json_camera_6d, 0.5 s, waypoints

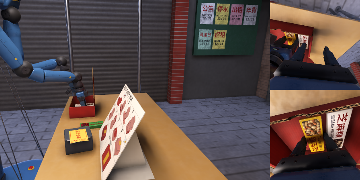R -359 124 1383, 17 94 28, -19 -25 95, 61. L -456 -5 1467, 33 90 30, -19 -25 95, 61. Base. Camera 502, 1 -97 -26
{"right": {"position": [-0.359, 0.124, 1.383], "rotation": [-0.968, 0.211, -0.139, -0.191, -0.250, 0.949], "gripper": 0.061}, "left": {"position": [-0.456, -0.005, 1.467], "rotation": [-0.927, 0.366, -0.086, -0.189, -0.254, 0.949], "gripper": 0.061}, "base": [0.000, 0.000, 0.000]}

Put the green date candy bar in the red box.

{"right": {"position": [-0.361, 0.047, 1.352], "rotation": [-0.968, 0.211, -0.139, -0.191, -0.252, 0.949], "gripper": 0.074}, "left": {"position": [-0.456, -0.005, 1.467], "rotation": [-0.927, 0.366, -0.086, -0.189, -0.254, 0.948], "gripper": 0.061}, "base": [0.000, 0.000, 0.000]}
